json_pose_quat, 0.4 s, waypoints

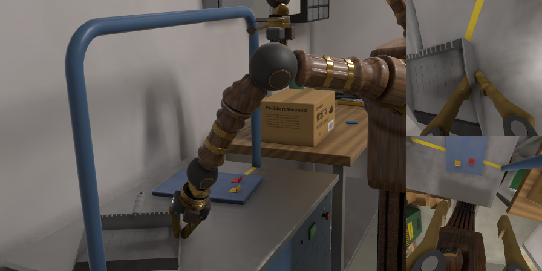R 431 -18 373, 0 0 -100, 0 -100 0, 100. L 521 427 26, 45 -19 -87, -77 -58 -27, 3. Camera -117 1374 581, 49 -83 -26, -87 -50 -5
{"right": {"position": [0.431, -0.018, 0.373], "rotation": [0.002, 1.000, 0.000, -0.001], "gripper": 0.100}, "left": {"position": [0.521, 0.427, 0.026], "rotation": [0.024, -0.851, 0.459, -0.254], "gripper": 0.003}}

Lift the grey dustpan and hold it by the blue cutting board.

{"right": {"position": [0.430, -0.018, 0.374], "rotation": [0.001, 1.000, 0.000, 0.000]}, "left": {"position": [0.518, 0.426, 0.054], "rotation": [0.024, -0.851, 0.459, -0.255], "gripper": 0.000}}
